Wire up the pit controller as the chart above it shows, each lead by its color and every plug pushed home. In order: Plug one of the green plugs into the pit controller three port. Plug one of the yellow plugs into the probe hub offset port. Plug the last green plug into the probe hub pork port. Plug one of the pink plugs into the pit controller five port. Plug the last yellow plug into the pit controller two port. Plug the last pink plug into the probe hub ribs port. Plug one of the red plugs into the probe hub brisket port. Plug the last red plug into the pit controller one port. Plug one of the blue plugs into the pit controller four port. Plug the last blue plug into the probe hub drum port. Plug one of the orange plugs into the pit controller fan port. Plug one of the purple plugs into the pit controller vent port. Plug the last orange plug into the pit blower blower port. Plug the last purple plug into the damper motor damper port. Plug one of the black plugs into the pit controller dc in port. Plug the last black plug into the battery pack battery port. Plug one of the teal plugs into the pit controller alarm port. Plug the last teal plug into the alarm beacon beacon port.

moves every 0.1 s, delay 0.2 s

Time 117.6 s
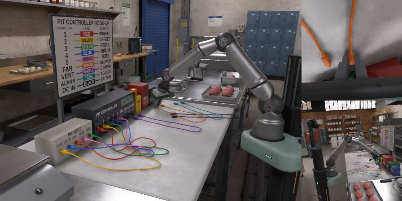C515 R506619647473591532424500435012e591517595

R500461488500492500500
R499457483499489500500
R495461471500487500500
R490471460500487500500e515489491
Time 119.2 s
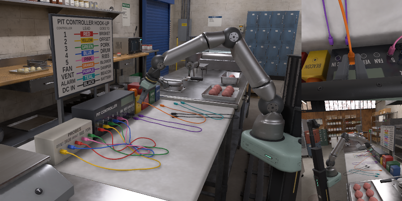C515 R483595583461590518459501409012e592511576

R476528482
R480521489
R483513497
R485508502
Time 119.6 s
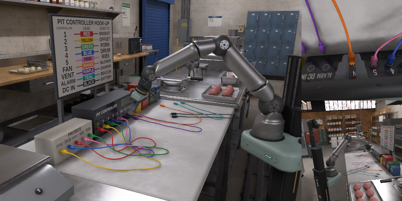C515 R472606572461590518460501408012e580520572

R491503503
R497501502
hold
hold
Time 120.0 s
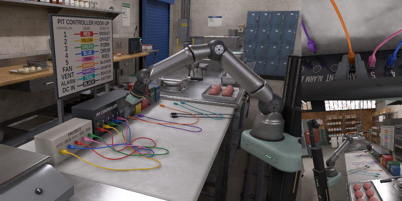C515 R466609572460590518460501408012e574525572

hold
R500499500
R498499500
R497498500499500499500
R497499501
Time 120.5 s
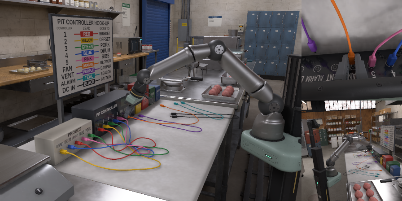C515 R466609572460590518460501408012e574525572

R496500502
R495499501
R495499502500500501500
R494499502
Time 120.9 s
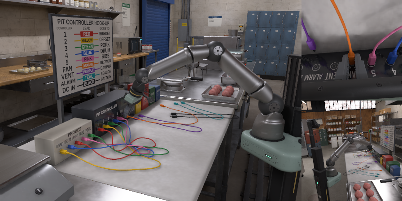C515 R465609573462591517460500408012e573527572

R492499503
R491499503
R491499503
R494499502
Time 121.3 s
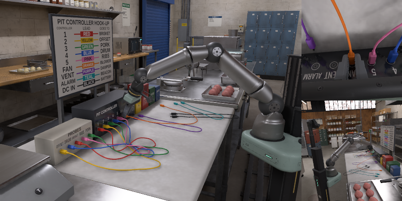C515 R464609573462591517460500408012e572528573

hold
R496499501
R499499500
R500499499
R501499499
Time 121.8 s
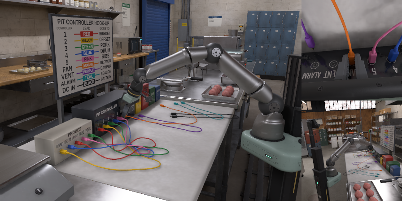C515 R463609573462591517460500408012e571529573

hold
hold
R501499499500500500515
hold
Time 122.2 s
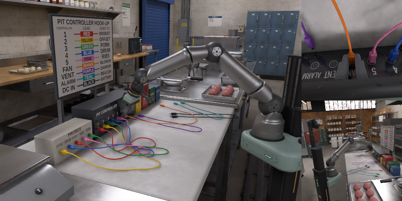C515 R463609573461590517460500408012e572528573

R500500500
hold
R501498500
R505489498
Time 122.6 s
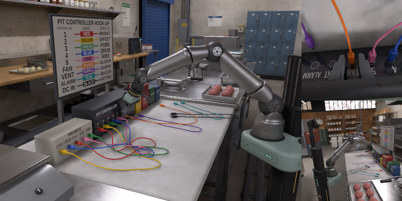C515 R464609573461590517461500408027e572528572

R510483500500501500500
R517485510500503500500
R522494523500505500500
R523503533500506499500
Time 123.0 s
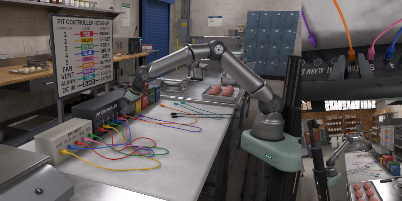C515 R466605573461590517460500408027e575525572

R522508535500507499500
R518508529500506500500
R513506520500504500500
R506503509
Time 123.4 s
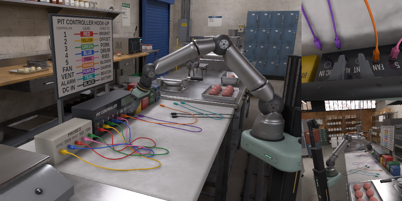C515 R475605586463590521452500412027e582519576

R501501502
hold
hold
R499512501e495505504
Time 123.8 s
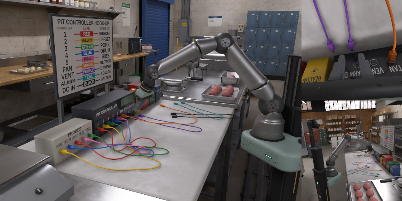C515 R479606591463590522449500414027e584517577

R498523502
R497525502
R498520501500499500500
R498515501
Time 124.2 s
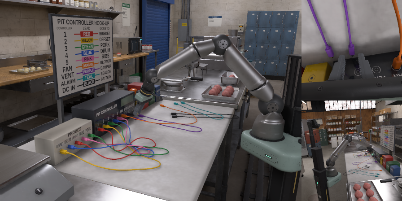C515 R478613592464591522449500414027e581519578

R499509501
hold
hold
R500500500500500499473
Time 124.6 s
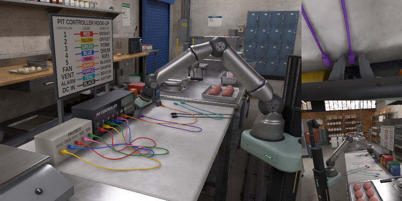C515 R478619592463591521450500414027e579522578

hold
R500500500500500500500
hold
hold
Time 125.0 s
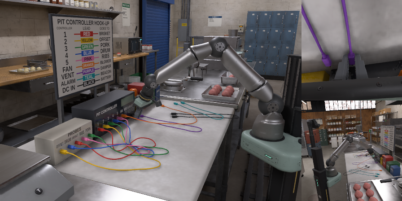C515 R478619592464591521450500414012e578522578

hold
R503490497
R506479492500498500500
R504473483500495501500
R499475477500494501500
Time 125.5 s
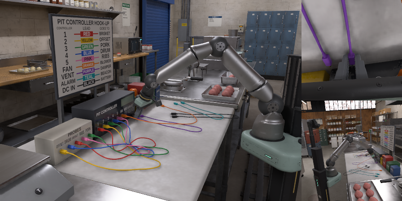C515 R478617591464591521450500414012e579521578

R490487479500494500500
R483500485500494500500
R481506494500496500500
R484503500500498501500
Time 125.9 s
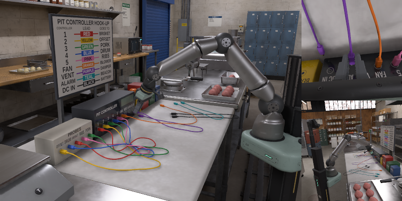C515 R477607583461590518457500410012e583518576

R490502502
hold
R500499500
hold
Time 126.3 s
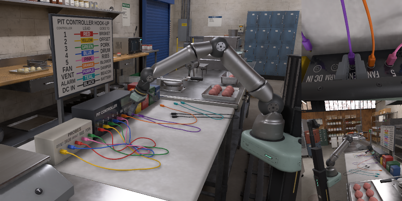C515 R471609582461590517461500408012e578523576

hold
R498500501
R496500502
R496500502
R496499502
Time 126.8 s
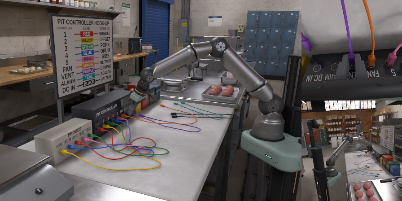C515 R470609582460590517461500408012e578523576

R495499502
R494499502
R493499503
R492499503
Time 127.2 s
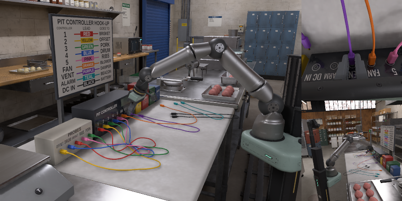C515 R469609582461591517461500408012e576524577

R491500504
R491500503
hold
hold
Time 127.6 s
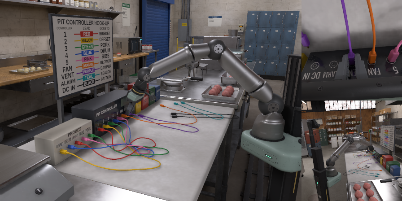C515 R468609583462591517461500408012e575525577

R496500502
R498500501
R500500500
hold
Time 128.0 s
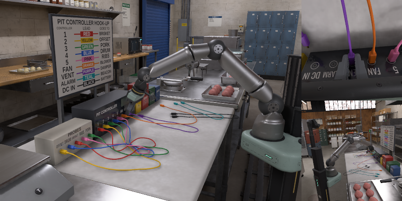C515 R468609583461591517461500408012e575525577

hold
R500499500500500500515
hold
hold
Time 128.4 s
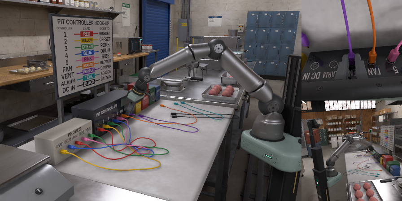C515 R468609583460590517461500408013e576525577

hold
R501498499
R505490498
R510483500500501500500
R517482511500503500500
